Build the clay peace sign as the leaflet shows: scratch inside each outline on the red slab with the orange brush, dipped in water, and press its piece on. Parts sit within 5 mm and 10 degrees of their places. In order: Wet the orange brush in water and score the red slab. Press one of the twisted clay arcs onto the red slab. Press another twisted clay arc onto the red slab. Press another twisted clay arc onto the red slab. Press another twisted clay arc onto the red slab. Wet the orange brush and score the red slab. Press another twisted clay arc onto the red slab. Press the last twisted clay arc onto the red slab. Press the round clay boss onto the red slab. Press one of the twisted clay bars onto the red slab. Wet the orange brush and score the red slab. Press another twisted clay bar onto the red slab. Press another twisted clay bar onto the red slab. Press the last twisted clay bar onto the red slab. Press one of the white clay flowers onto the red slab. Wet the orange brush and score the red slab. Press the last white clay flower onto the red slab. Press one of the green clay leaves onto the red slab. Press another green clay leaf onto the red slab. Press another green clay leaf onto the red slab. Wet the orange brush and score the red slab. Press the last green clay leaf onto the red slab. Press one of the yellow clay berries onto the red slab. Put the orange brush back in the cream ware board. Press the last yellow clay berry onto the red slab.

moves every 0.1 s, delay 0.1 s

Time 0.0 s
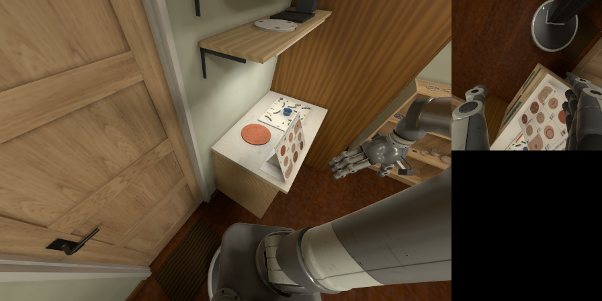C551 R633631330500600500401500511152t500408676i530590678m500590678r470590678e569528263

hold
Ri500503499r500503499
Ri500513494r500513494
Ri500521490r500521490
Ri500528482r500528482
Ri500521485r500521485
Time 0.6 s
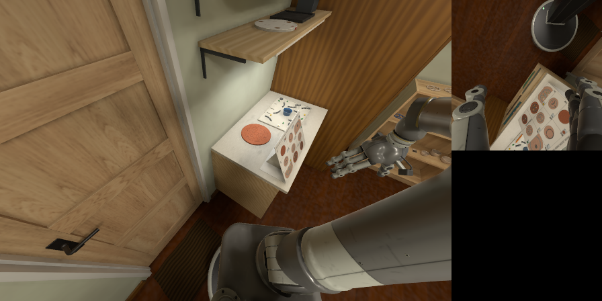C551 R633631330500600500401500511152t500408676i530611668m500590678r470611668e569528263

Ri500512490r500512490
hold
Ri500508494r500508494
Rt500501500i500507494m500499500r500507494
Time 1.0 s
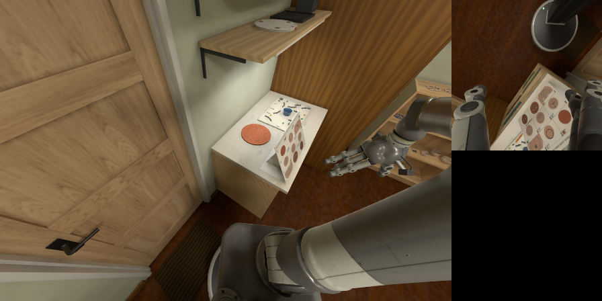C551 R633631330500600500401500511152t500407676i530619662m500590678r470619662e569528263

R496500500500502500500t500509500m500491500
R491501501500506500500t500512500m500488500
R481501503500512500500t500511500m500489500
R469502505500520500500t500509499m500490499
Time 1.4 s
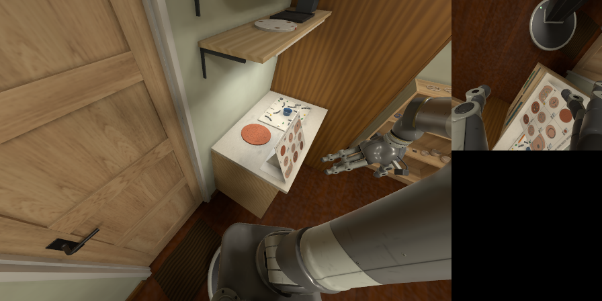C551 R628632330500600500402500520137t500418676i530625657m500579679r470625657e565527263

R457502506500527500500t500508499m500489499
R447503507500533500500t500507500m500489500
R443503508500536500500t500507500m500488500
R442504508500537501500t500507500m500488500
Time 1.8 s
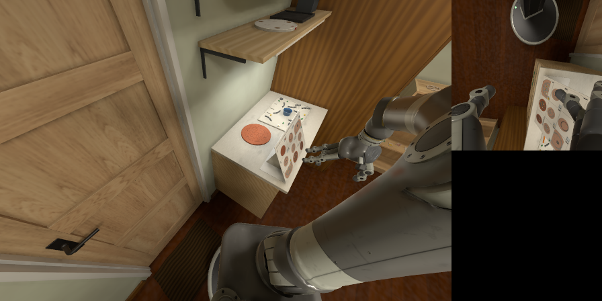C551 R607633334501600500423501564117t500426676i530625657m500566678r470625657e548524265

R443504508500537501500t500508500m500488500
R443504507500536501500t500508500m500488500e458501499
R442503507500536501500t500508500m500488500e456503499
R442504508500537501500t500509500m500488495e457505499
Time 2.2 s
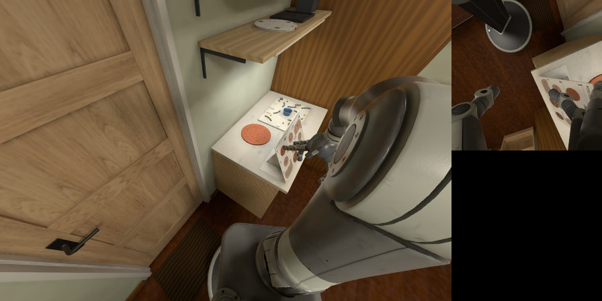C551 R581635337501600500470501595094t500434676i530625657m500552678r470625657e529524264

R448504508500533501500t500509500m500488490e466505496
R457503506500528501500t500510499m500487483e479503492
R468502504501521501500t500510499m500489486e491501492
R479501503501513501500t500510500m500490492e497500494
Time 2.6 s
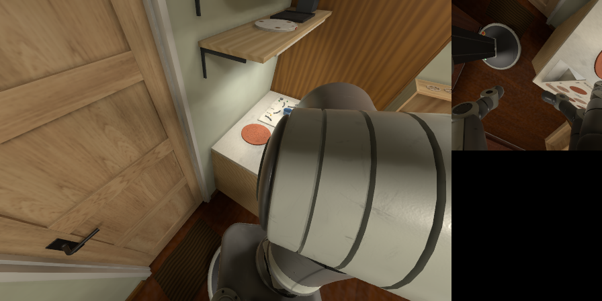C551 R562636340501600500513500599067t500444676i530625657m500535663r470625657e518526262

R490501502500507501500t500511494m500490498e501500497
R497500501t500512488m500494499
Rt500512485m500494499
Rt500513486
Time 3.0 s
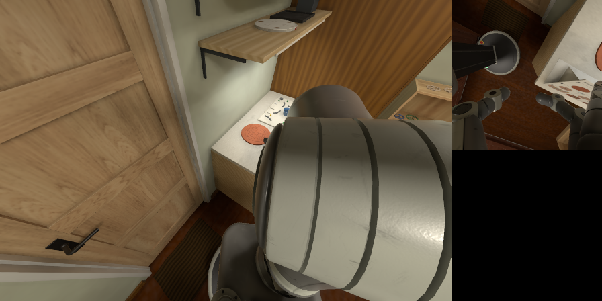C551 R559636340500600500520500598044t500459666i530625657m500526660r470625657e517526261

Rt500510492
Rt500508496
Rt500505499m500499500
R500500500t500505500
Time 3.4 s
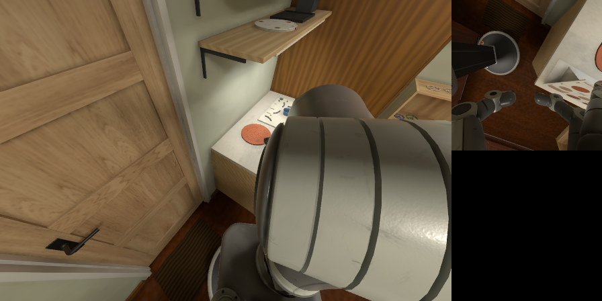C551 R559636340500600500519500598031t500470657i530625657m500524660r470625657e517526261

hold
Rt500506499i500499501m500496498r500499501 B500500498
Rt500501500i500499500m500498499r500499500 B500500492
Rt500503499i500497503m500493498r500497503 B500500483
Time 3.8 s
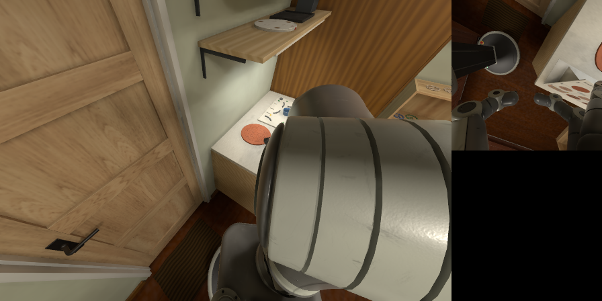C551 R559636340500600500519500598024t500474657i530624658m500521659r470624658e518526261

Rt500500501i500500499m500499500r500500499 B500500474
R501500500i500504496m500503502r500504496 B500500467
Ri500504497m500505502r500504497 B500500459
B500500452
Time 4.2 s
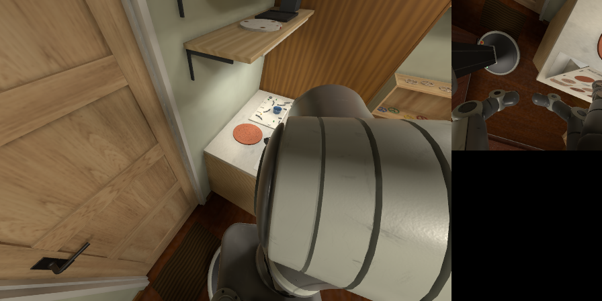C551 R559636340500600500519500598025t500474658i530625657m500522660r470625657e518526261

B500500446
R501500500 B500500440
B500500435
B500500430
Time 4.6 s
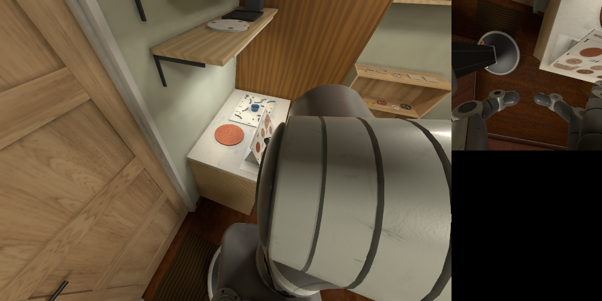C551 R559636340500600500519500598026t500474658i530624658m500523660r470624658e518526261

B500500426
B500500423
B500500420
B500500419
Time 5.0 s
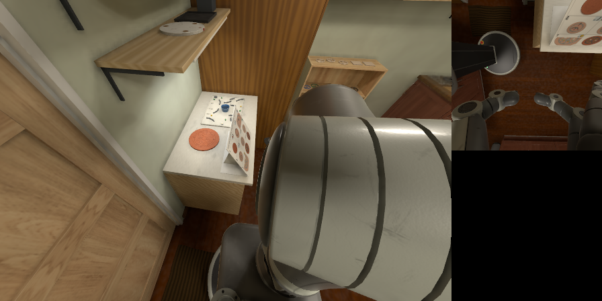C551 R559636340500600500519500598026t500474658i530624658m500523660r470624658e518526261

B500500419
B500500418
B500500419
B500500422
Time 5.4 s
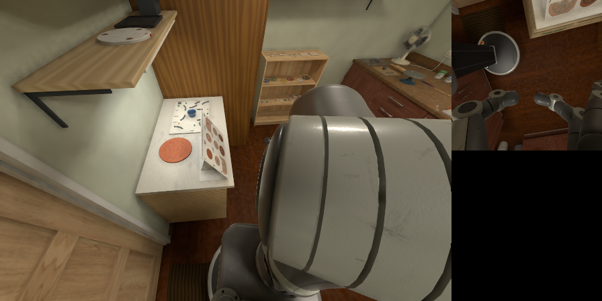C551 R559636340500600500519500598026t500474658i530624658m500523660r470624658e518526261

B500500425
B500500428
B500500432
B500500438
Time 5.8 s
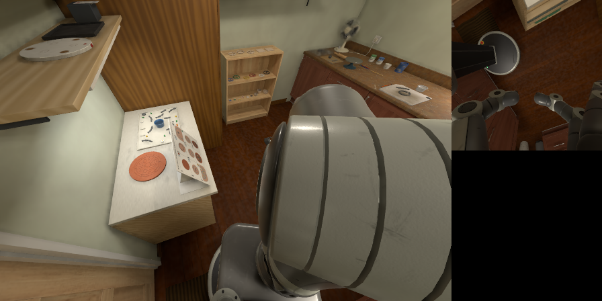C551 R559636340500600500519500598026t500474658i530624658m500523660r470624658e518526261

B500500444
B500500450
B500500456
B500500464
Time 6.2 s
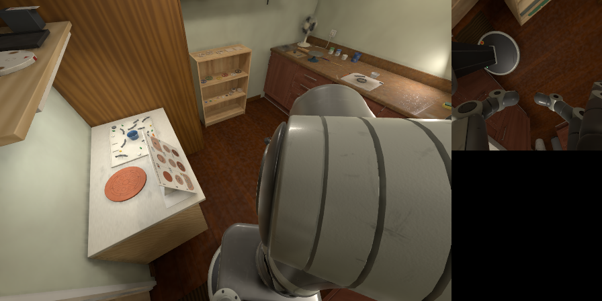C551 R559636340500600500519500598026t500474658i530624658m500523660r470624658e518526261

B500500473
R499500500 B500500480
B500500488
R499500500
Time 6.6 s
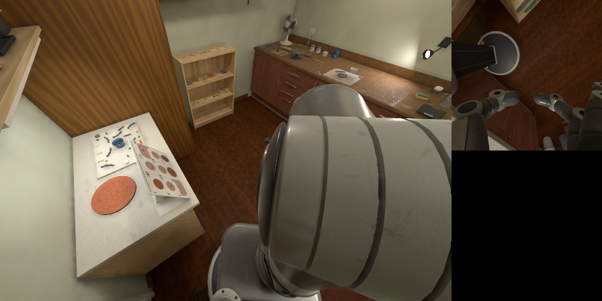C551 R559636340500600500519500598026t500474658i530624658m500523660r470624658e518526261

B504500500
B509500501
B515500501
B520500501
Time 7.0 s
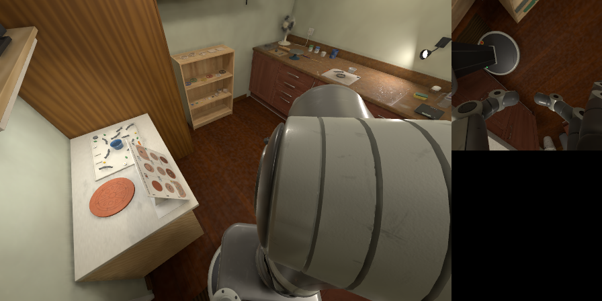C551 R559636340500600500519500598026t500474658i530624658m500523660r470624658e518526261

B526500500
B531500500
B536500500
B540500501
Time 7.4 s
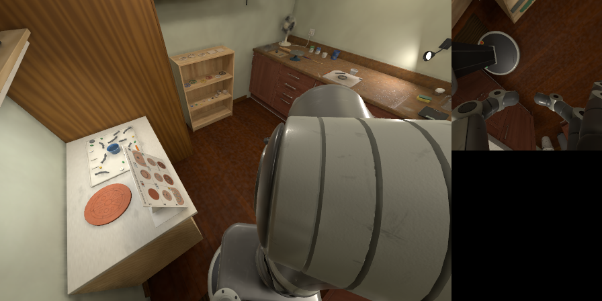C551 R559636340500600500519500598026t500474658i530624658m500523660r470624658e518526261

B545500501
B550500500
B554500500
B557500500
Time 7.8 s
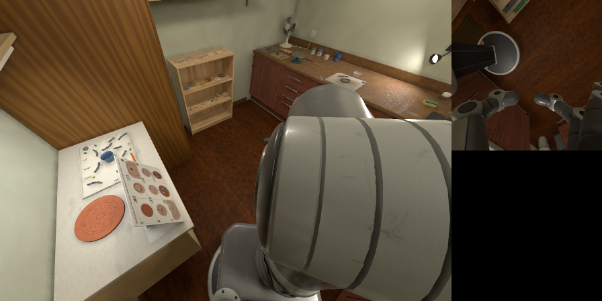C551 R559636340500600500519500598026t500474658i530624658m500523660r470624658e518526261

B560500500
B564500501
B567500501
B568500500
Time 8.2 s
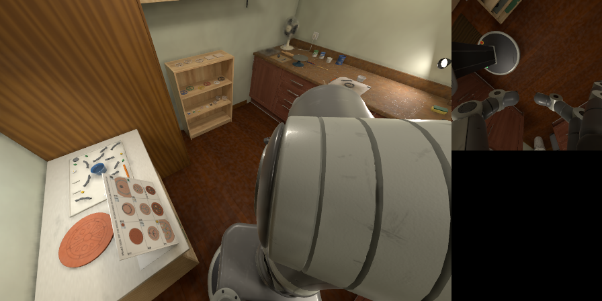C551 R559636340500600500519500598026t500474658i530624658m500523660r470624658e518526261

B570500500
B572500501
B573500501
B573500500
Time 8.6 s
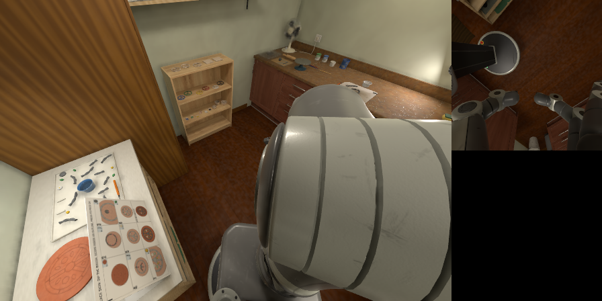C551 R559636340500600500519500598026t500474658i530624658m500523660r470624658e518526261

B573500500
B572500500
B571500501
B570500501
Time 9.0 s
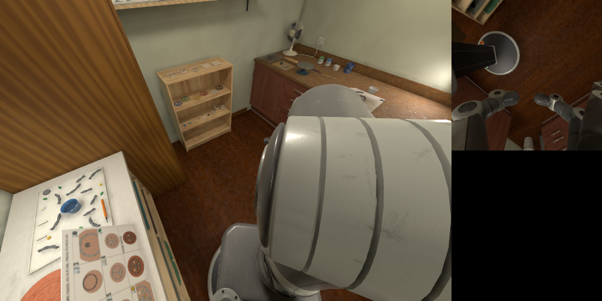C551 R559636340500600500519500598026t500474658i530624658m500523660r470624658e518526261

B569500500
B567500500
B564500500
B561500500
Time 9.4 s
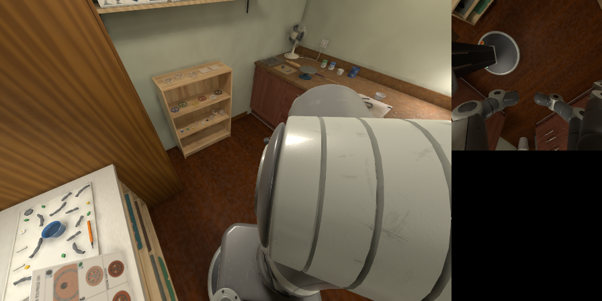C551 R559636340500600500519500598026t500474658i530624658m500523660r470624658e518526261

B558500501
B554500501
B550500500
B546500500
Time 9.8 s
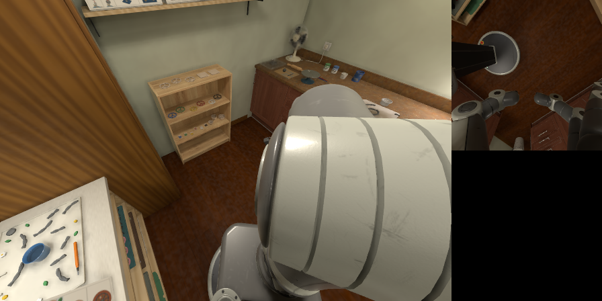C551 R559636340500600500519500598026t500474658i530624658m500523660r470624658e518526260

B542500500
B537500500
B531500500
B526500500
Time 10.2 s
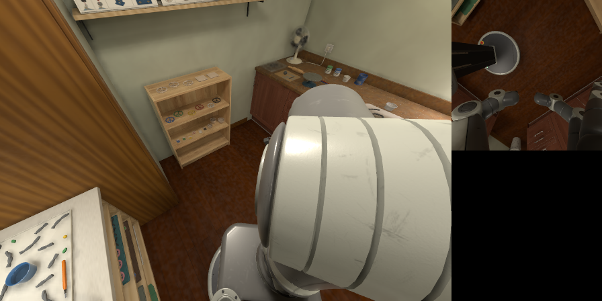C551 R559636340500600500519500598026t500474658i530624658m500523660r470624658e518526260

B521500500
B516500500
B510500500
hold
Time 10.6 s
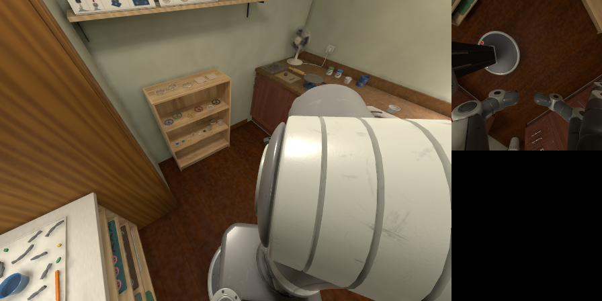C551 R559636340500600500519500598026t500474658i530624658m500523660r470624658e518526260

B502500502
B503500506
B505500511
B507500516
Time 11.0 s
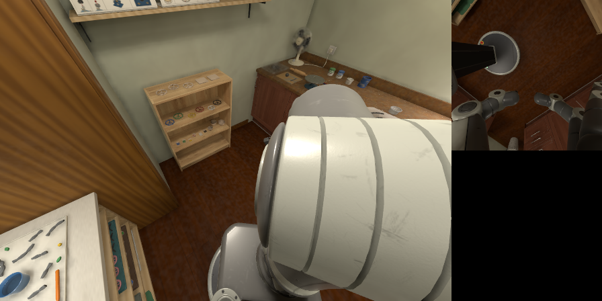C551 R559636340500600500519500598026t500474658i530624658m500523660r470624658e518526261

B510500521
B512500526
B515501531
B517501535
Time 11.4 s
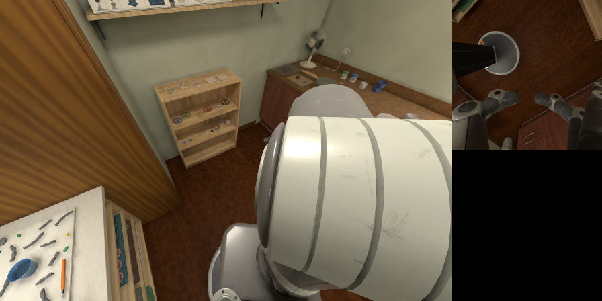C551 R559636340500600500519500598026t500474658i530624658m500523660r470624658e518526261

R499500500 B519501538
B520501542
B523501547
B525501552
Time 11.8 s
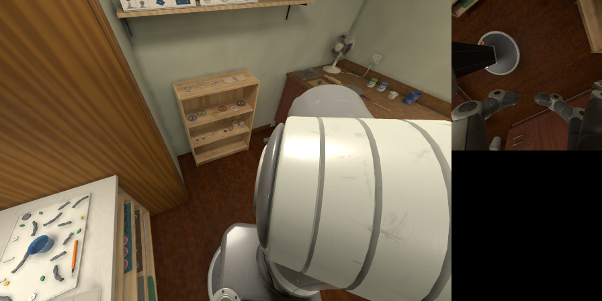C551 R559636340500600500519500598026t500474658i530624658m500523660r470624658e517526261

B527502556
B528502559
R499500500 B530502560
B532502564
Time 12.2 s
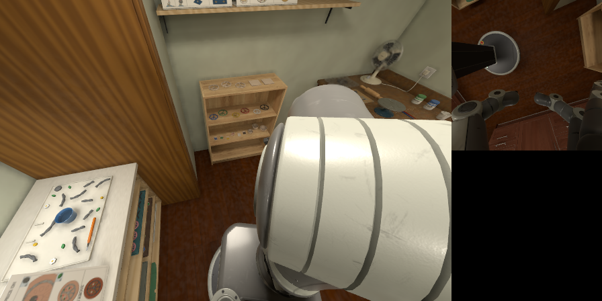C551 R559636340500600500519500598026t500474658i530624658m500523660r470624658e517526261

B533502568
B534503571
B536503574
B537503575
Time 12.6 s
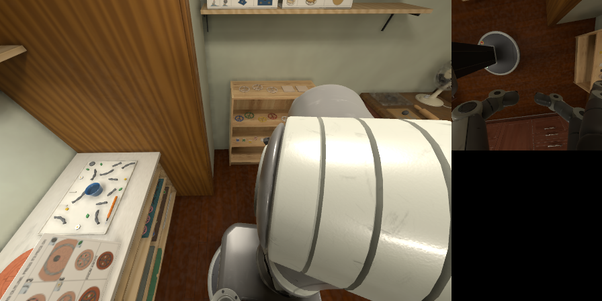C551 R559636341500600500519500598026t500474658i530624658m500523660r470624658e517526261

B538503577
B539503580
B539503581
B540504583
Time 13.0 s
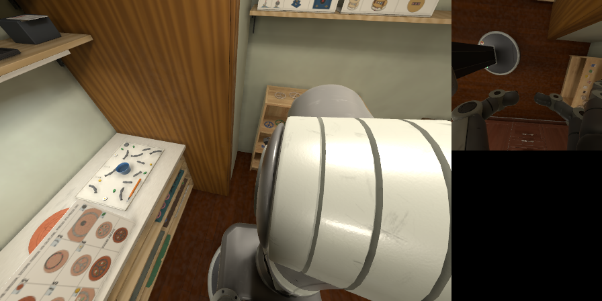C551 R559636340500600500519500598026t500474658i530624658m500523660r470624658e517526261

B540504583
B540504582
B540504582
B541504584
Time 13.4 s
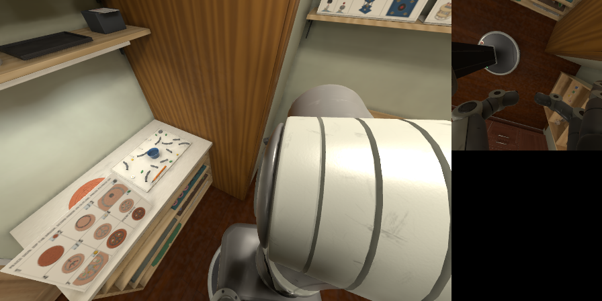C551 R559636340500600500519500598026t500474658i530624658m500523660r470624658e517526261

B541504583
B541504583
B540504582
B539504581
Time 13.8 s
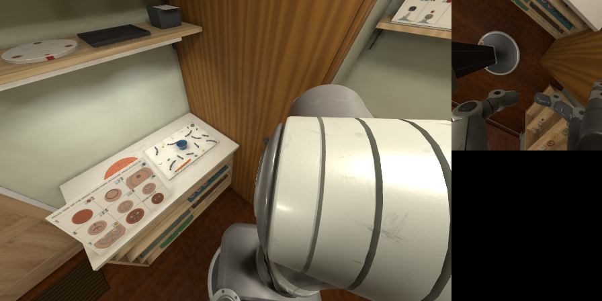C551 R559636340500600500519500598026t500474658i530624658m500523660r470624658e517526261

B539504579
B538504577
B537503575
B536503572
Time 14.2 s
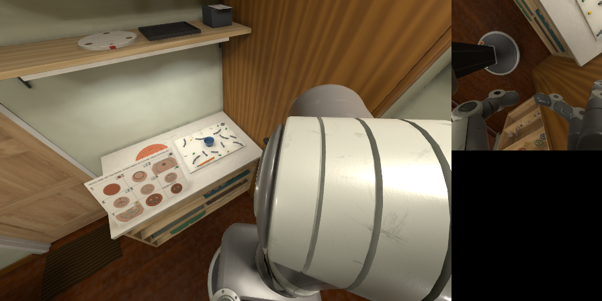C551 R559636340500600500519500598026t500474658i530624658m500523660r470624658e517526261

B535503570
B534503567
B532503563
B531502560
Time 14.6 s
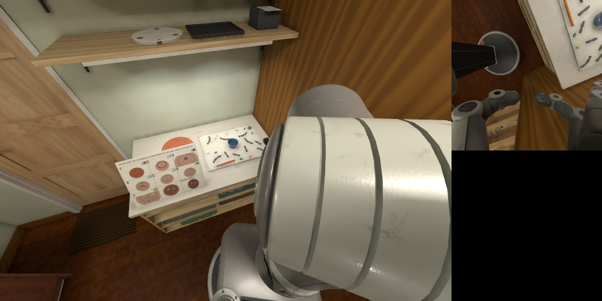C551 R559636340500600500519500598026t500474658i530624658m500523660r470624658e517526260

B529502556
B527502554
B526502550
B524502545
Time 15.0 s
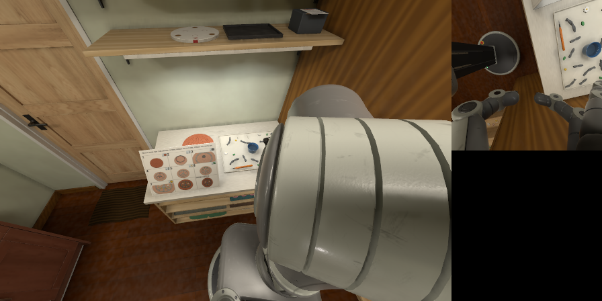C551 R559636340500600500519500598026t500474658i530624658m500523660r470624658e518526261

B522501540
B520501537
B518501534
B516501531
